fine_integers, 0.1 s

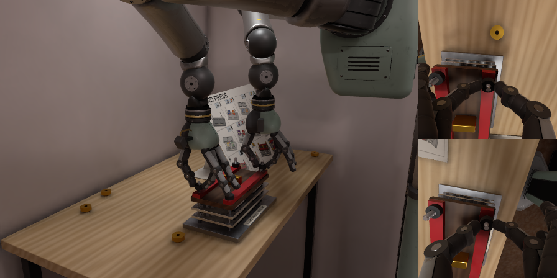R 291 31 921, -1 -1 -100, -97 -25 1, 15, tips 0 -18 145, 23 80 144, 0 15 146, -23 80 144. L 374 228 921, -1 3 -100, 100 -1 -1, 15, tips 0 19 145, 23 -85 142, 0 -14 146, -23 -85 142. Base. Camera -41 919 1250, 47 -84 -27, -87 -48 -2
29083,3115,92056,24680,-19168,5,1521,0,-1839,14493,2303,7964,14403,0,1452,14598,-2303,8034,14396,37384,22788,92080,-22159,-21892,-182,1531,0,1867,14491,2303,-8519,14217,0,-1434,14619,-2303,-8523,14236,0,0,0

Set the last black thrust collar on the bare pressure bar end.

29071,3042,91184,24688,-19161,-11,64,0,-1138,14293,2303,7969,14398,0,753,14398,-2303,8065,14371,37515,22887,91176,-22170,-21907,-188,68,0,1293,14306,2303,-8509,14224,0,-586,14334,-2303,-8988,13845,1,-8,-3
